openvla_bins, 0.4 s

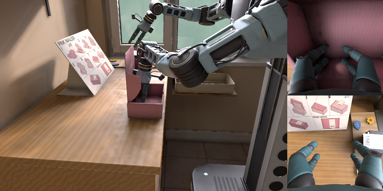R -52 -313 1269, -54 72 43, 15 -42 90, 84, tips 19 -50 131, 19 50 131, -19 50 131, -19 -49 131. L -15 6 998, -15 89 43, -14 41 -90, 36, tips 19 26 131, 19 -26 131, -19 -26 131, -19 25 131. Base. Camera 1181, -3 -91 -41

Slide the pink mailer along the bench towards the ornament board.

128 128 128 128 128 128 193 128 128 128 128 128 128 128 128 128 128 128 128 128 128 128 128 128 128 82 128 128 128 128 128 128 128 128 128 128 128 128 132 118 128
